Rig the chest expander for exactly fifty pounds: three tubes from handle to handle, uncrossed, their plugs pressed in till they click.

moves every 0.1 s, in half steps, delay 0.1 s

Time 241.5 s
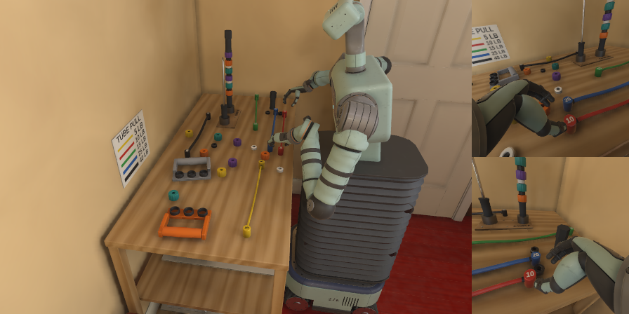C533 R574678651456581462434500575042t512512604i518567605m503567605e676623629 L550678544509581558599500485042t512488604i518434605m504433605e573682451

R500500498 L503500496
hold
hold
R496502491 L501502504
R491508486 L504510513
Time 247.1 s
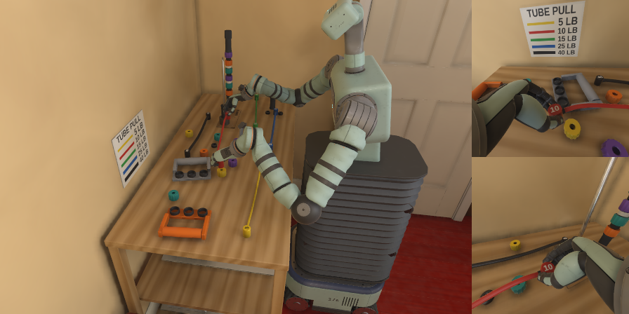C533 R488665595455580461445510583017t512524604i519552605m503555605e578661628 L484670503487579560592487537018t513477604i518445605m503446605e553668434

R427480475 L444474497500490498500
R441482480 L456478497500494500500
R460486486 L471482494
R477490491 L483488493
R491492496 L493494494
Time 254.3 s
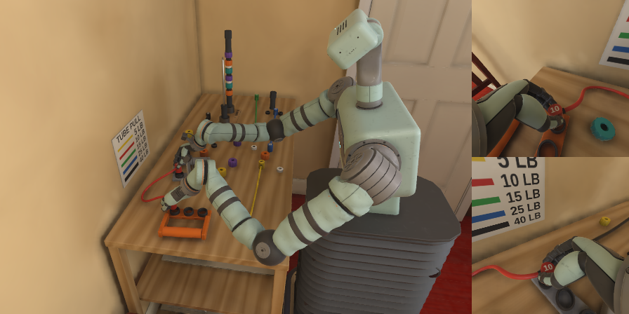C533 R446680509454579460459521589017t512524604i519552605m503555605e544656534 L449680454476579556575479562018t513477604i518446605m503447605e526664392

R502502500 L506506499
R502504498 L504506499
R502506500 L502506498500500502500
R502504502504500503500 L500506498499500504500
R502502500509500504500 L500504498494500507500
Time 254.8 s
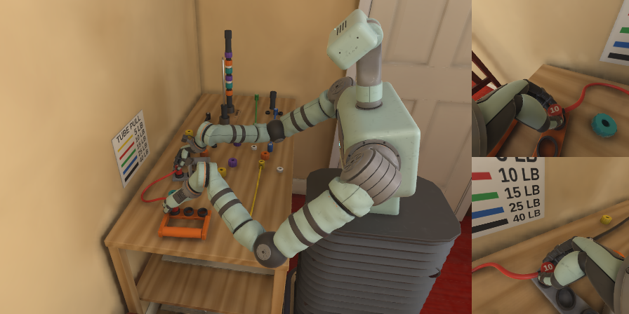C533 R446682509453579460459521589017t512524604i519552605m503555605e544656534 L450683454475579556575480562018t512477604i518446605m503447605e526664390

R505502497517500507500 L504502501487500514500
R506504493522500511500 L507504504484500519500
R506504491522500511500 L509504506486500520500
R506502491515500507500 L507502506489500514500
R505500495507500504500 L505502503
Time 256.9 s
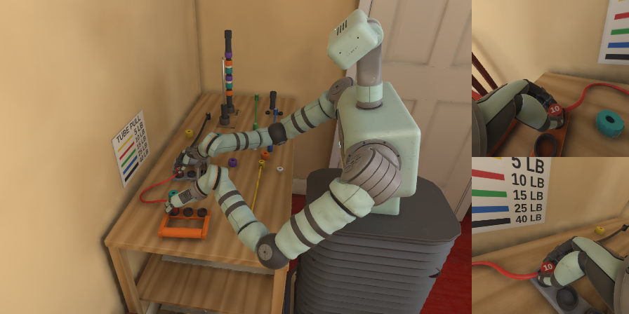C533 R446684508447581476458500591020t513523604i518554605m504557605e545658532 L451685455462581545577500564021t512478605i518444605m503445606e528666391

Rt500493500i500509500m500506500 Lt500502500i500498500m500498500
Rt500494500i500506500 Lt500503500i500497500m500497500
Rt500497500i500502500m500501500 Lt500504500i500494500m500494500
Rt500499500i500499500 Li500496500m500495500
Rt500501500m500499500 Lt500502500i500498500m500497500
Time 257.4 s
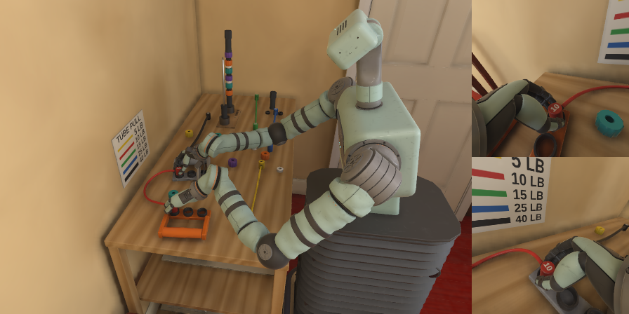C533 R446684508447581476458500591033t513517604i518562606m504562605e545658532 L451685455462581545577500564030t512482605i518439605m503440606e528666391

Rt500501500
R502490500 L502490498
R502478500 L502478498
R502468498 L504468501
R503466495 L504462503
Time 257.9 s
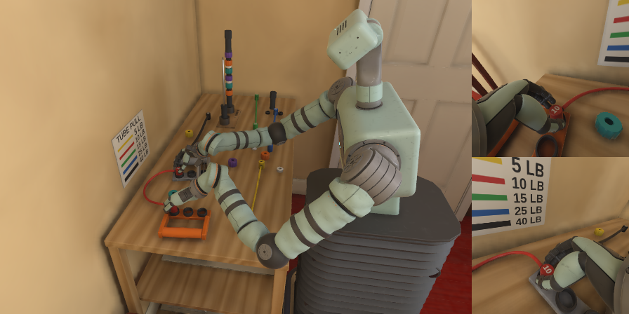C533 R446681508447581476458500591031t513518604i518561606m504561605e545658532 L451681455463581545577500564031t512483605i518439605m503439606e528666391

R505472487 L506470509
R506482479 L511482518
R507492477 L513490519
R506496481 L509496514
R504498489 L506500509
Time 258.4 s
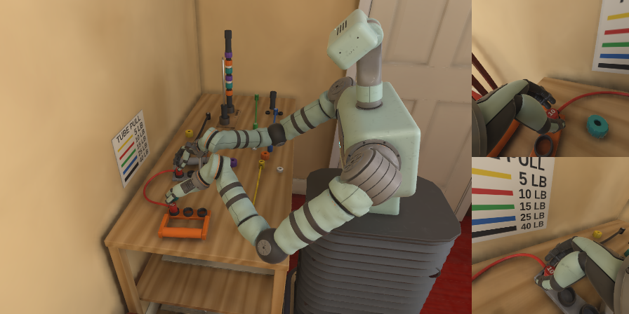C533 R447677503447581476458500591031t513518604i518561606m504561605e544658529 L453677459462581545577500564031t512483605i518439605m503439606e527666396

hold
R502498498
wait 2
R502500500 L500500498
R502506500 L499504496
R502508500 L499506496
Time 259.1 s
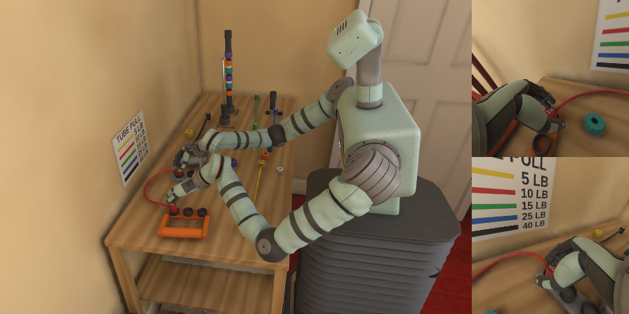C533 R447678503447581475458500591031t513518604i518561606m504561605e544659529 L453678459462581545577500564031t512483605i518439605m503439606e528666395

R502506500 L500504498e493494493
R502504498 L504504499
R504506499 L506504499
R502510498 L506506501
R502514500 L502510500
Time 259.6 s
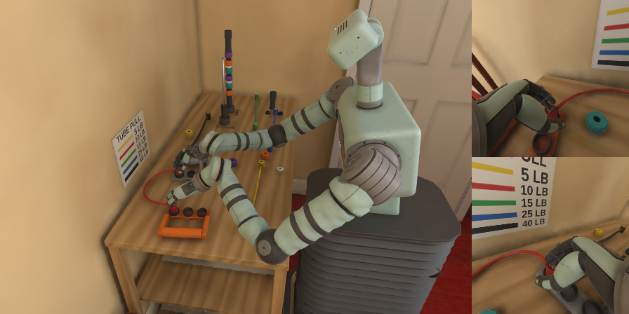C533 R447680503446581476458499591031t513518604i518561606m505561605e545659529 L453680459462581545577500564031t512483605i518439605m503440605e528666394

R502518500 L500514500
R500522500e499498504 L498518500
R498524500m497501502 L498520500m499498501
R498524502 L498520502
R500524502m496502504 Lm498497503
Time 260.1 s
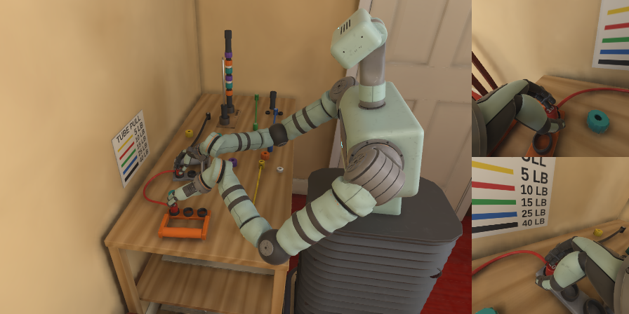C533 R448680503445580476458498591030t513518604i518561606m506559603e544658529 L453680458461580545577502564031t512483605i518439605m505440603e528666394

Rm496503504
Rm496504505
Rm495504505 Lm497496504
Rt500499500i500501500m496505505 Li500499500m496495505
R498516500t500494500i500506500m495512505 L498510502t500505500i500495500m497489505
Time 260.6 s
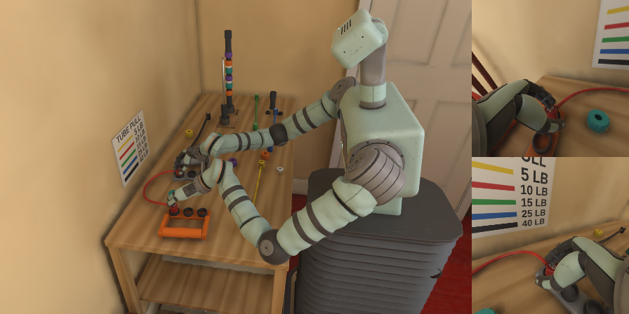C533 R448680503445580477458497591030t513518604i518561606m505559604e544658530 L453681458461580545577502564031t512483605i518439605m505440603e528666394

R498504500m494513504 L498498502m496488504
R507484507m494514503 L503478507501504496500m496487503
R523460519496500497500t500498500m494514502 L510452512503510496500m496487502
R547454530498496500500 L526444524502520498500m499496500e490488500
R568466536498492502500m503498499e545518552 L542460535500530500500m502504498e492488490
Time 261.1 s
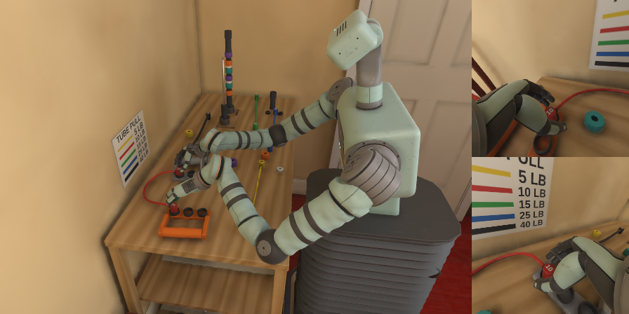C533 R450675506447581475457500590045t513512604i518567606m499573608e548661533 L454674461466581547581499559044t512487605i518434605m501427608e527665395

R576484538498492502500m505493498e554520556 L547476542500534502500m503506498e494492489
R576494538500492500500 L544488546502536500500e494492489
R576500538500490500500 L543494548502536498500e494494491
R578500536500490500500 L547496550500536500500e495494497
R579498534500492498500 L547498548500530500500e497496504
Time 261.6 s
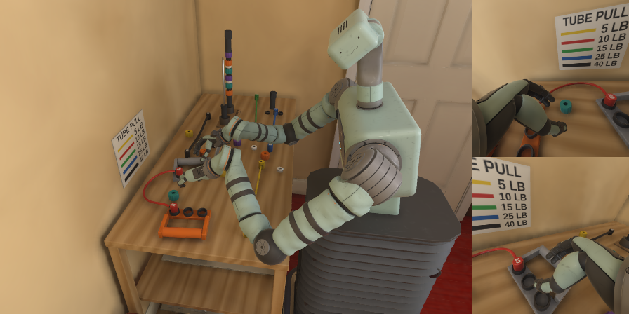C533 R471673516448580470450500586043t513512604i518567606m503567606e566667548 L467670474482581556595500530042t512488605i518434605m504433606e525664393

R573498531500494498500 L547498542502522498500e500498508
R556498524 L536498532502514498500e500502512
R538498514 L524496521500506500500
R521498506 L512498511500502500500
R508498502 L504498503
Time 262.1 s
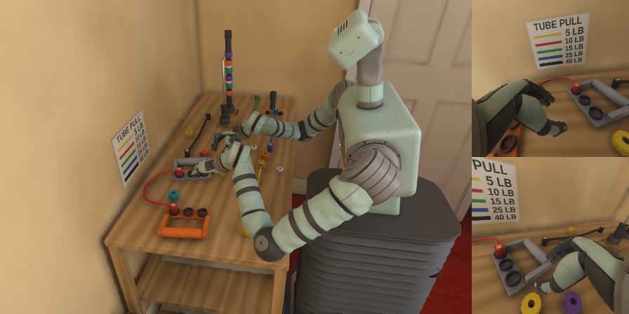C533 R486672523450580468447500585043t513512604i518567606m503567606e577668555 L477669483491581559599500515042t512488605i518434605m504433606e526664396

hold
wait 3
R501498496
L503500496
hold
L500498498
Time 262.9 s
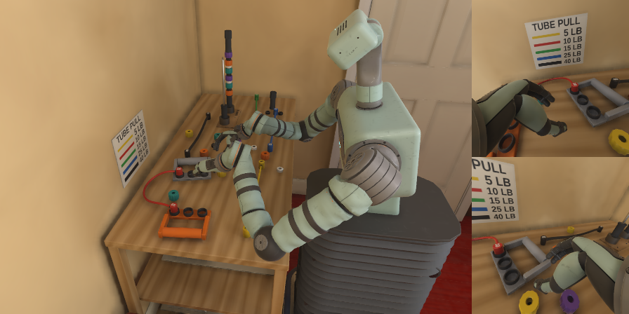C533 R486672523450581468447500585043t513512604i518567606m503567606e577668555 L477670483491580559599500515042t512488605i518434605m504433606e526664395

hold
hold
B499497500
B497489500
B495478500
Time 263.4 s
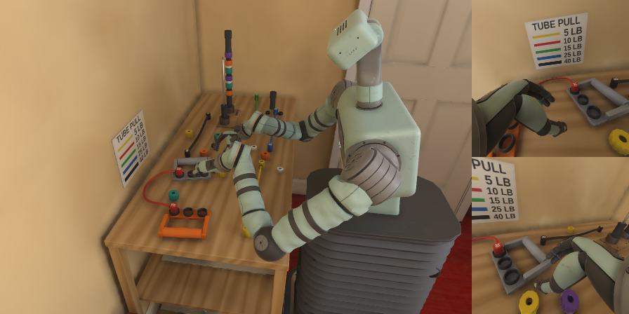C533 R487672523450581469447500585043t513512604i518567606m503567606e578668557 L477670484491580559599500515042t512488605i518434605m504433606e527664397

B492467500
B489458500
B487450501
B486445501
B485441500
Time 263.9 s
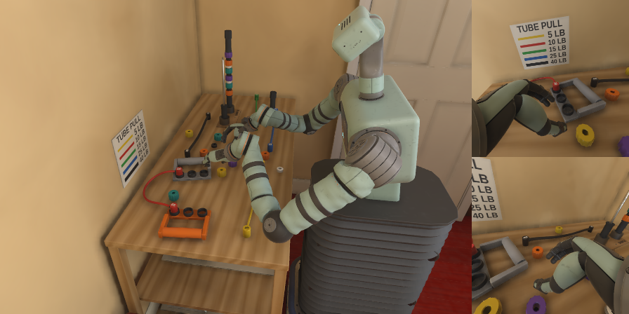C533 R496672544450581468447500585043t513512604i518567606m503567606e589668580 L487670505491580559599500515042t512488605i518434605m504433606e537664420

B484438500
B484437501
B485440501
B486444500
B487449500
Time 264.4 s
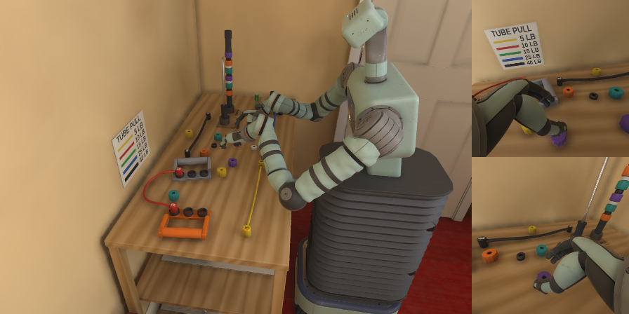C533 R511673576450580468446500584043t513512604i518567606m503567606e603668611 L501670537491581558599500515042t512488605i518434605m504433606e552664452

B489456500
B491465500
B494475500
B497486500
hold
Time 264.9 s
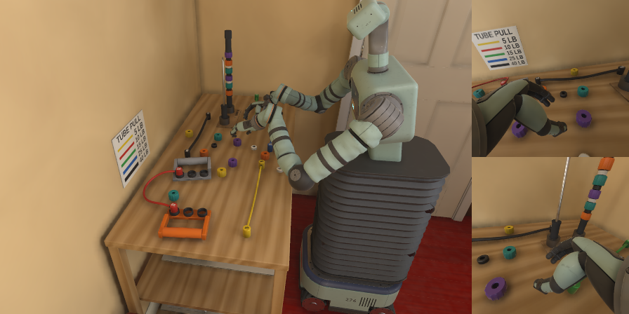C533 R519673595450580468446500584043t513512604i518567606m503567606e609668627 L510670556491581558599500516042t512488605i518434605m504433606e559664468

hold
hold
hold
hold
R509494504 L515500499
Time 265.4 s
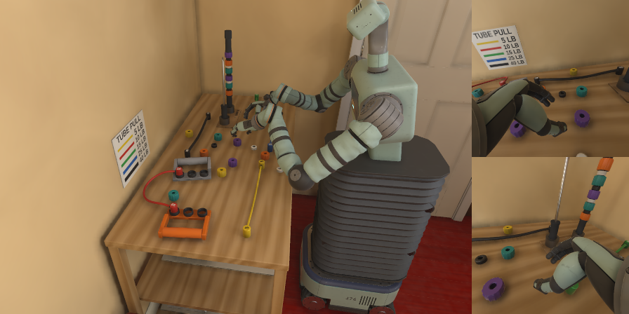C533 R519673595450581468446500584043t513512604i518567606m503567606e610668628 L510670555491580559599500515042t512488605i518434605m504433606e559664468

R517492506500498500500 L528502491500502500500
R530490512500494500500 L550506486500512500500
R541488518500492500500 L571510484500520500500
R545486521500488500500 L582512486500526500500e520514453
R544486523500486500500 L586512487500530500500e517508448
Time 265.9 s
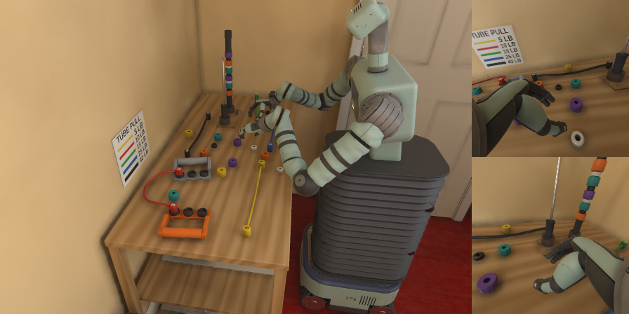C533 R526671598452580465442500582043t513512604i518567606m503567606e619666634 L522672553497580559600500505042t512488605i518434605m504433606e564669460

R543486521500488500500 L576514487500528500500
R539488518500490502500 L563514490500522498500
R530490512e534480523 L542514496500514498500
R519492508 L520512502
R509496504 L508506502
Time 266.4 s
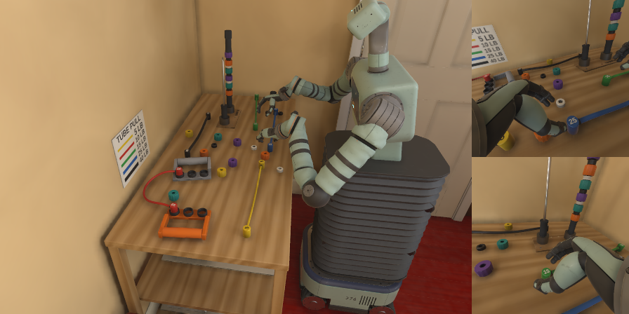C533 R536668603454580461435500576043t513512604i518567606m503567606e630660642 L539677551508580559599500486042t512488605i518434605m504433606e569671453

hold
L502498498
hold
L502498500
L501504506
L502510513
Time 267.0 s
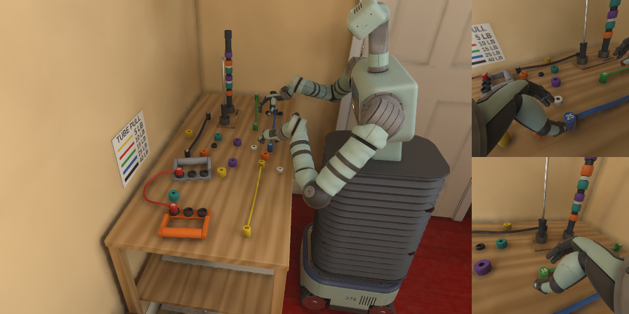C533 R537668604454580461435500576043t513512604i518567606m503567606e630660642 L540678551509580559599500485042t512488605i518434605m504433606e569672454

L504520519
L505528524
L502530521
L503526515
L502518509
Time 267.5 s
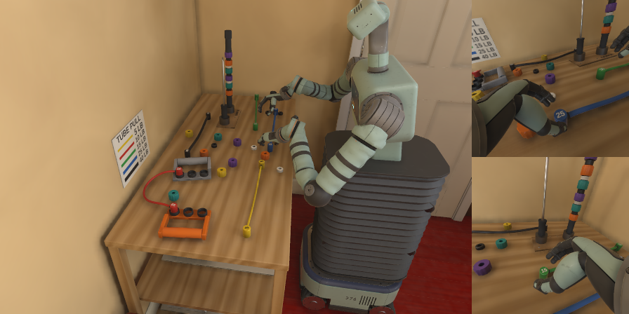C533 R537668604454580461435500576043t513512604i518567606m503567606e630660642 L540685557509580559599500485042t512488605i518434605m504433606e571674458

L503510505
hold
hold
L500498498
hold
Lt500497500i500503500m500503500
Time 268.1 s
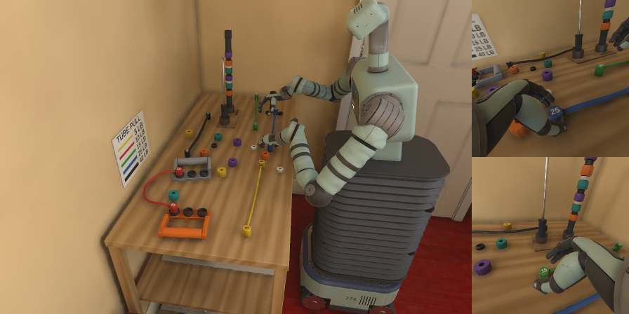C533 R537668604454580461435500576043t513512604i518567606m503567606e630660642 L540688558509580559599500485042t512488605i518434605m504433606e572674458

Lt500495500i500505500m500505500
Li500505500m500505500
Lt500495500i500505500m500505500
Lt500495500i500505500m500506500
Li500505500m500506500
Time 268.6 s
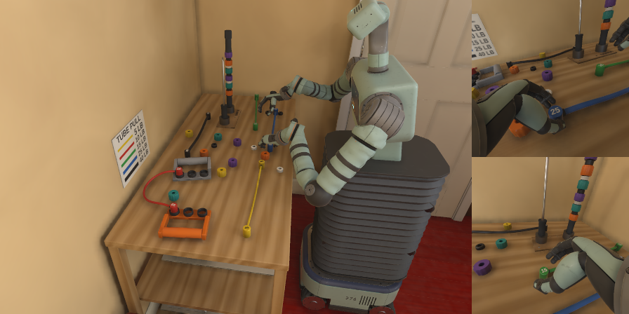C533 R537668604454580461435500576043t513512604i518567606m503567606e630660642 L540688558509580559599500485031t512483605i518440605m504439606e572674458

Lt500495500i500505500m500506500
Lt500495500i500506500m500506500
Lt500495500i500505500m500506500
Lt500498499i500501499m500501499
Lt501490497i499505498m500502498
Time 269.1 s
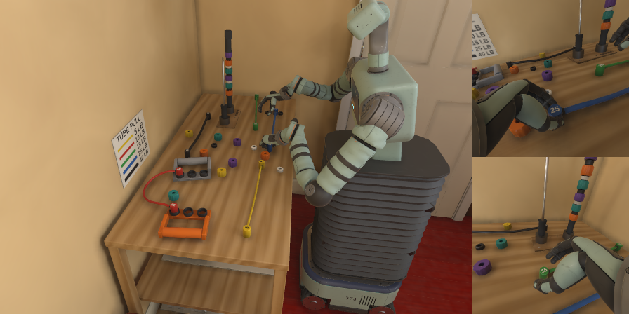C533 R537668604454580461435500576043t513512604i518567606m503567606e630660642 L540688558509580559599500485021t512479605i518446606m504446606e572674458

Lt502482495i499509497m500504498
Lt502478493i499513496m500507497
hold
Li500514495m500508497
hold
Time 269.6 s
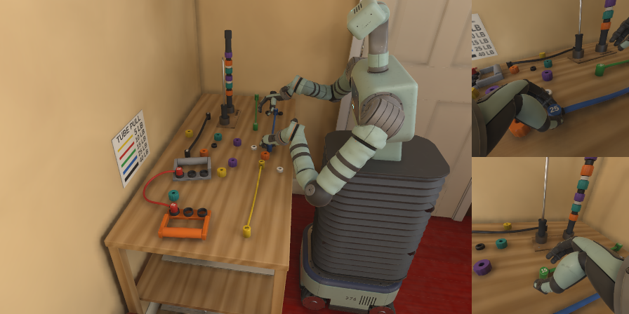C533 R537668604454580461435500576043t513512604i518567606m503567606e630660642 L540688558509580559599500485018t513476604i517446605m503445605e572674458

hold
L501490496e491494494
L501480494
L500468488
L500456482
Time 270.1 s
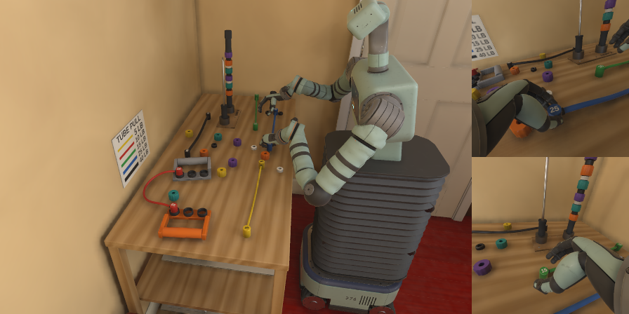C533 R537668604454580461435500576043t513512604i518567606m503567606e630660642 L540685558509580559599500485018t513477604i519446605m503446605e570673458

L495446473
L495442462e482482476
L494452448e486480458
R502496498 L491464435e495482442
R503494505499498496500 L488478426e504482431
